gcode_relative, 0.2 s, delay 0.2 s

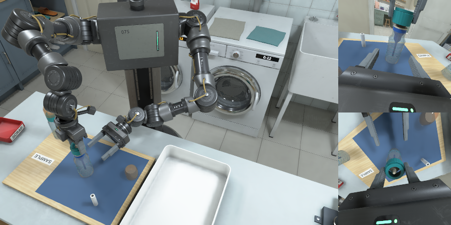R 601 -264 173, 0 0 -100, 74 67 0, 50. L 559 -212 87, 62 -77 -17, -78 -63 0, 82. Base. Camera 1243 -17 920, -71 9 -69, 14 99 -1

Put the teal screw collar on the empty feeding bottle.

T1 G91 G1 X0.0 Y0.0 Z0.0 A0.0 B0.0 C0.0 S43.7
T2 G91 G1 X17.2 Y-23.5 Z0.2
